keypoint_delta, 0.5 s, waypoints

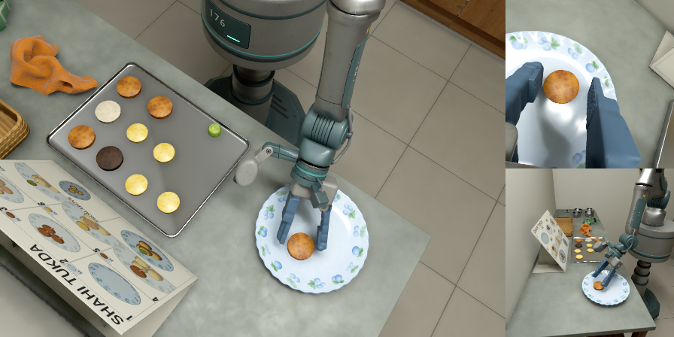R 142 876 233, -22 72 -66, -97 -9 23, 65. Camera 1745, 8 91 40, 100 -8 0

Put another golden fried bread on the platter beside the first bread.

R394478624447501499460500555
